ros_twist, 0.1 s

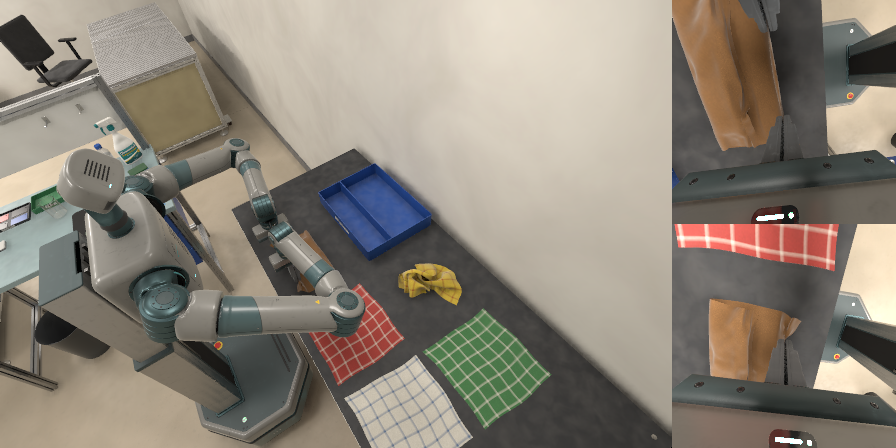R 404 -67 43, -4 0 -100, -100 0 4, 2. L 403 89 42, -4 0 -100, -100 0 4, 2. Base. Camera 322 -797 1150, 23 60 -77, 85 -50 -13

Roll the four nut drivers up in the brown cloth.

right_twist: {linear: {x: 0.071, y: 0.001, z: 0.029}, angular: {x: 0.00, y: 0.23, z: 0.00}}
right_gripper: {position: 0.000}
left_twist: {linear: {x: 0.077, y: 0.003, z: 0.026}, angular: {x: 0.01, y: 0.24, z: 0.00}}
left_gripper: {position: 0.000}
cmd_vel: {linear: {x: 0.000, y: 0.000}, angular: {z: 0.00}}
